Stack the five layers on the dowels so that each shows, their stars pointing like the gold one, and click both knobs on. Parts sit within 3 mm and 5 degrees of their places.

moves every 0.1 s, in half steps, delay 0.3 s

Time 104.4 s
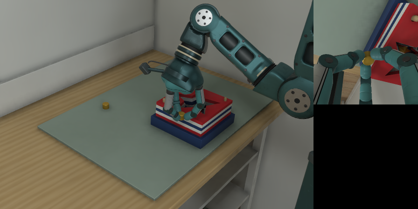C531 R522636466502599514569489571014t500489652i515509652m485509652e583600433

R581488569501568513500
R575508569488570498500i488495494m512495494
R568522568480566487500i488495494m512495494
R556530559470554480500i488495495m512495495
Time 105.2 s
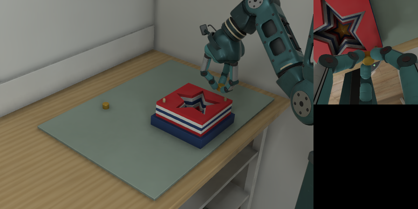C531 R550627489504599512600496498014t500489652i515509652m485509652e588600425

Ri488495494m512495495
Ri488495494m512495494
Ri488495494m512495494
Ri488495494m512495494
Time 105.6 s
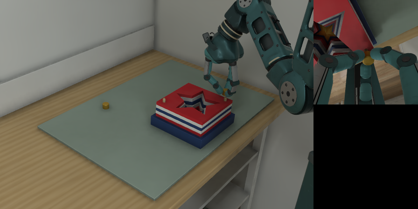C531 R554632492513599498598487489014t500489652i515509652m485509652e584600435

R500504500i488495494m512496494
R499506498i488495494m512496494
R499508498i488495494m512496494
R500508500i488495494m512496494
R500510500i488495494m512496494
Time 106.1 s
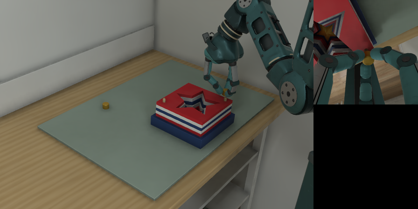C531 R554632492513599499598487489014t500489652i515509652m485509652e584600435

R500512500i488496494m512496494
R500512500i488496494m512496494
R500510500t500506497i488496495m512496495
R500506500i488496495m512496495
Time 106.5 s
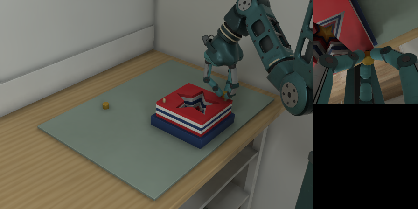C531 R554634492513599499598487489014t500489652i515509652m485509652e584600434

Ri488496495m512496495
Ri487495494m512496495
Ri487495494m512496495
R500500500t500505498i490496496m509497496
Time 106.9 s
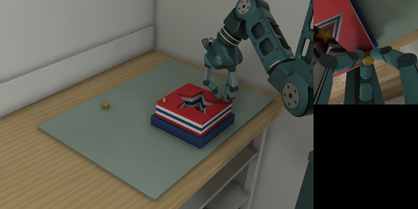C531 R554636492513599499598487489014t500489652i515509652m485509652e585600433

Rt500502499i497499499m503499499
Rt500499500i501500500m499500500
Rt500499500i501501500
Rt500498500i502501500m499501500
Rt500498500i502501500m498501500
Rt500496500i503502500m497502500
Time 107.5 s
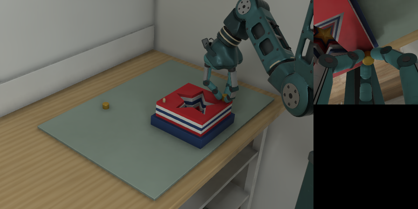C531 R554636492513599499598487489017t500488652i516509653m484510652e585600433

Rt500496500i502501500
Rt500495500i500500499m499500500
Rt500496500i499499500m501499500
hold
R504498500501500508500
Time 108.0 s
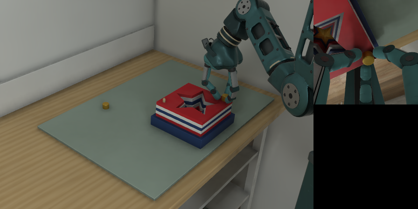C531 R554636492513599499598487489024t500484652i519511653m481511652e585600433

R508494499502500516500t500499500
R510494498501500519500
R510494498502500516500
R506494500502500510500
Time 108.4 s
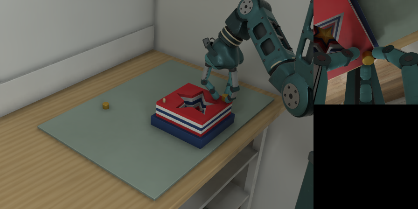C531 R554636492510600499599490489025t500480652i518510653m482510652e585600433

hold
hold
hold
Rt500505500i496497500m504498500
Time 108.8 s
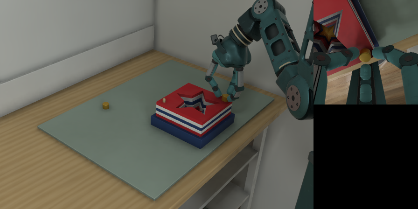C531 R555635492500600500599500489025t500479652i518510653m482510652e586600429

hold
Rt500505500i495497500m504498500
Rt500505500i495497500m504497500
Rt500500499i499500500m504497500
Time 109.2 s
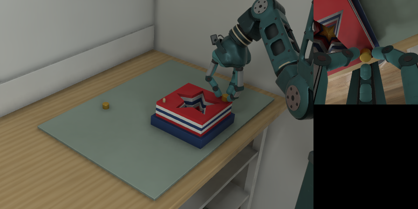C531 R555635492500600500599500489021t500482652i517510653m483510652e586600429

Rt500506497i492495496m507496496
Rt500512494i484491490m514492491
Rt500507497i490494495m508496495
R500504500t500504498i494496497m504498498
R500512500
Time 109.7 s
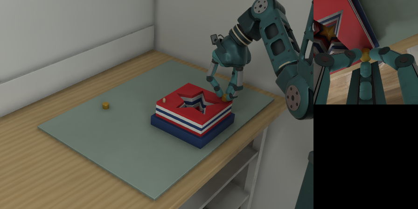C531 R555635492500600500599500489015t500484652i514508653m487508653e586600429

R497520499
R499526498m503498499
R499530498
R499536498
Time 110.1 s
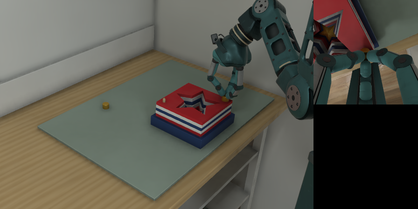C531 R555634492500600501599500489006t500489650i510506651m489506650e586600430

R497538499
R497538499
R497534499
R497522499
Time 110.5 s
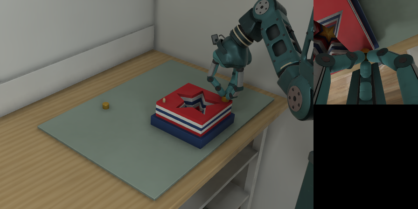C531 R555635492499600502599501489007t500489649i510506650m489506650e586600429

R499514498
R499506498
R499502498
hold
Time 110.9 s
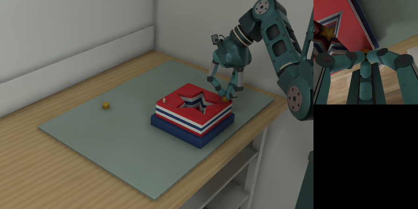C531 R555635492499600501599501489006t500489649i510506650m489506650e586600429

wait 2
R497508499t500498501i499500499m501500499
R497512499t500494502i504502501m496502501
R497514499t500491503i508504502m493504502
R499516498t500489503i508505502m492504502
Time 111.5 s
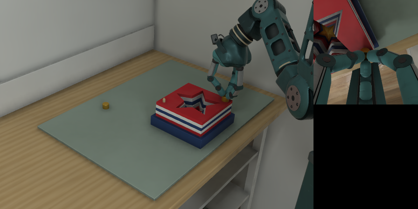C531 R555634492500600501599500489006t500489650i510506651m490506651e586600429

R499518498t500488504i508505502m493504502
Rt500486506i503502501m497502501
Rt500484507m499500500
Rt500482508
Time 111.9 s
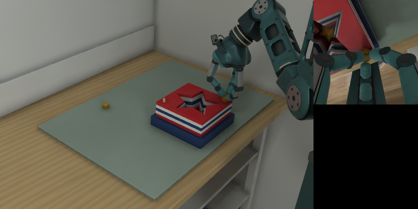C531 R555635492500600501599501489015t500489648i515509652m484509652e586600429

Rt500480508
Rt500489505i497498500m502499500
Rt500503499i495497499m504498500
Rt500504498i495497499
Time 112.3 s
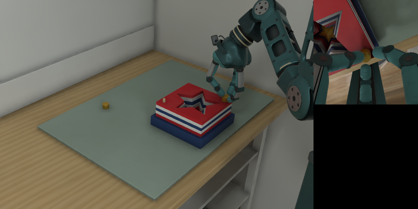C531 R555635492499600501599501489020t500488648i519511653m482511653e586600429

Rt500504498i495497499m504498500
Ri499500500m504498500
Rm504498500
R498500501t500502500i497498499m502499499
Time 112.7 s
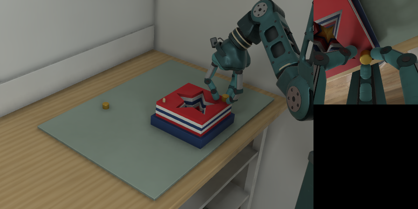C531 R555637492500600500599500489023t500476653i515509653m484509652e586600428

Rt500502499i496498498m502499498
hold
hold
hold
hold
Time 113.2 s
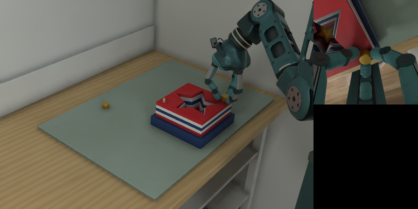C531 R555637492500600500599500489019t500479652i515508653m486508653e586600429

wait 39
R500498500
R500494500
R498492501
R498492501
hold
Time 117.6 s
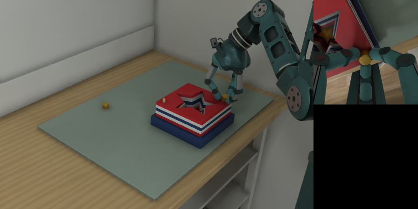C531 R555637492500600500599500489018t500480651i514508652m486508652e586600429

hold
hold
hold
hold
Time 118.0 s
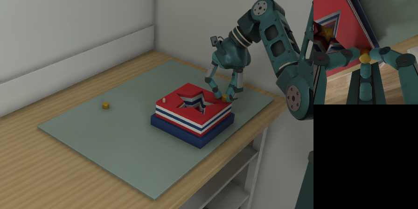C531 R555636492500600500599500489018t500480651i514508652m486508652e586600429

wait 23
Ri499499499m501499499
Rt500499501i502501500m498501500
R500502500i503502500m496502500
R500506500i503502500
R500508500
hold
R500502500
hold
hold
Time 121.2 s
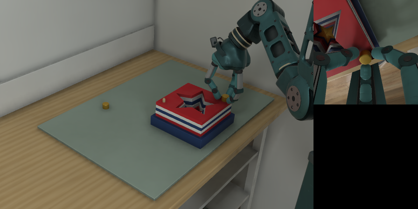C531 R555637492500600500599500489024t500479652i517510652m483510652e586600429

hold
Rt500504500i496497500m504498500
hold
Rt500505500i496497500
Rt500505500i495497500m504498500
Rt500501500i498499499m501499500
Rt500501499i497498498m503498499
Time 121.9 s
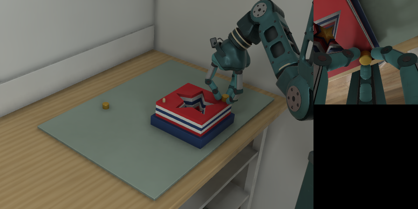C531 R555637492500600500599500489019t500482652i515509653m484509652e586600429

R500500500
R500498500m502499498
R500494500
R500492500
R500492500
hold
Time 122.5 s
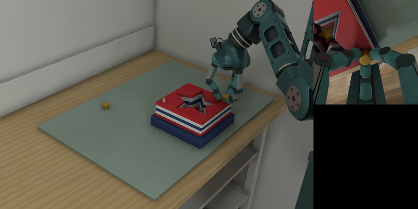C531 R555637492500600500599500489017t500482653i514508653m486508652e586600429

hold
hold
R500496500t500501499i499499499m501499500
R497492499t500501500i500500501m500500501
R492478501503498503500t500499500i501501500m499501500
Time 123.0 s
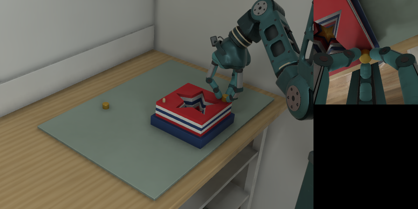C531 R555636492500600500599500489017t500482653i514508653m485508652e586600429

R479466502509496505500t500498500i502501500m498501499
R449468507520494512500t500495500i505503499m496502499
R419480513527494519500t500490500i509505500m491505500
R399490517529494523500i509505500
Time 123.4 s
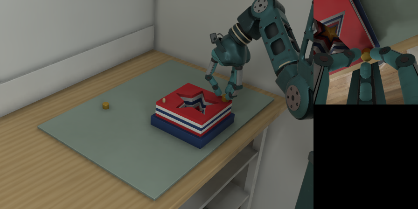C531 R554633492499600502599502490018t500482652i515508653m485509652e586600430

R393496517522494523500
R389504519514496520500m497502501
R389508523507500517500
R389510523503502512500
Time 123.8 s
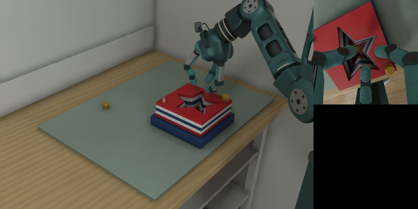C531 R537629495486597519599515495037t500473652i523513653m477513652e587600428

R389512523499504509500
R388514521497504508500
R389518523494506507500
R390522522489508500500
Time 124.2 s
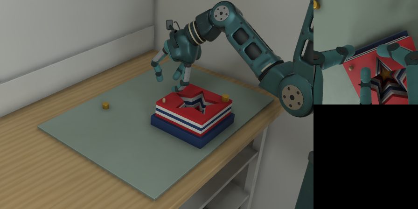C531 R517630499477595523597524496040t500472652i525514653m475514653e584600434

R390526522484510491500
R393530523478510483500
R401534522475510475500
R421534517479508474500
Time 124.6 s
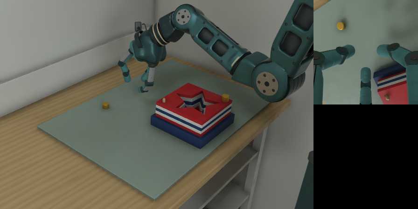C531 R495634503476595519596526491040t500472652i525514653m475514653e571598445

R442532512485508478500
R468530506490506485500
R484526502493502492500
R496516501497500497500
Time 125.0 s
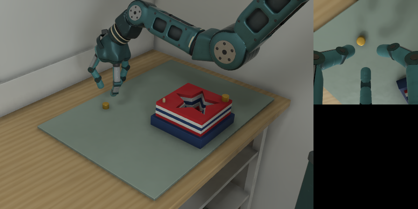C531 R474641507494600504598506481040t500472652i525514653m475514653e549587460

hold
hold
R500500500
R500502500
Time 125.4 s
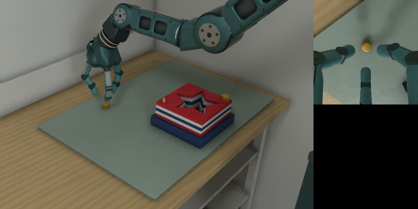C531 R471646507500600500598500480040t500472652i525514653m475514653e540580465

R500512500
R500524500
R500534500
R500538500
R501534502
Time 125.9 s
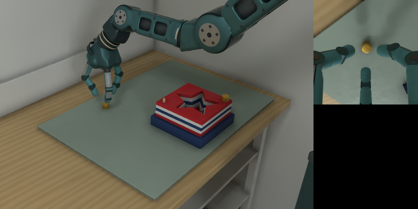C531 R471647507500600500598500479040t500472652i525514653m475514653e540580465

R500528500
R500514500
R500506500
hold
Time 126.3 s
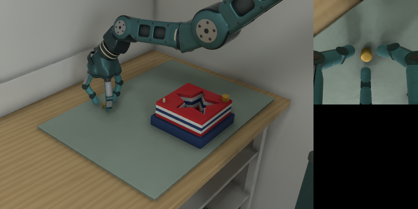C531 R471654507500600500598500479040t500472652i525514653m475514653e539578466

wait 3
Rt500505500i495497500m505497500
R500500500
Rt500505500
Rt500505500i495497500m505497500
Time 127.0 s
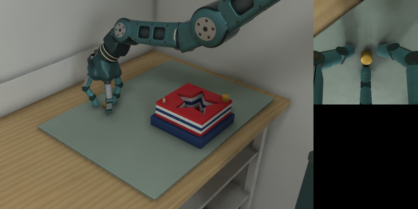C531 R471656507500600500598500479040t500472652i525514653m475514653e538577467

Rt500505500i495497500m505497500
Rt500505500i495497500m505497500
Rt500505500i495497500m506497500
Rt500505500i495497500m505497500
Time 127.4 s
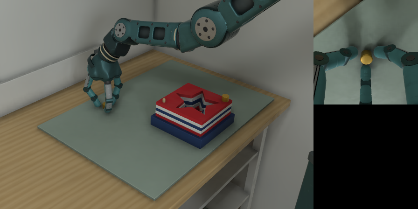C531 R471656507500600500598500479029t500478652i520511653m480512653e538577467

Rt500505500i495497500m506497500
Rt500501499i498499498m503498498
Rt500504498i493496496m507496496
Rt500507496i489494494m511494494
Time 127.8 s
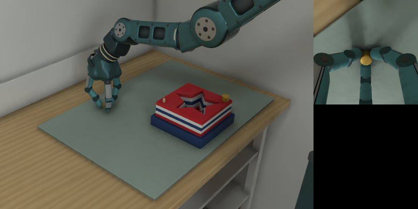C531 R471656507500600500598500479018t500483653i515508653m484509653e538577467

Rt500509496i488493494m512493494
hold
R502492499503500501500
R504474499504500505500t500508496
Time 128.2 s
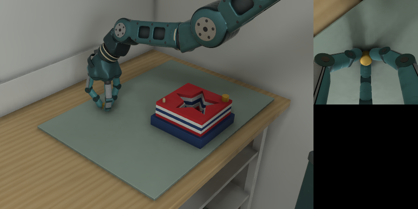C531 R471656507500600500598500479016t500484653i514508653m486508653e538577467

R512464493509500512500
R525464488514500520500
R539466480517500527500
R556462473522500532500
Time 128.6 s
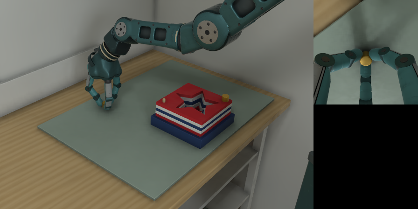C531 R471654507498600501598502480014t500485652i513508652m486508653e540579465

R574458464524498533500
R589454458518498523500
R594454456507500508500
R594458454497500493500
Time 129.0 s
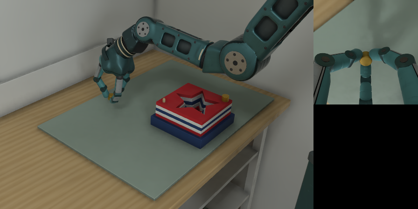C531 R477646504481597513596521481014t500485652i513508652m486508653e558593453

R594466456489502483500
R582474463481502473500
R566482471475502465500
R546490480476500467500
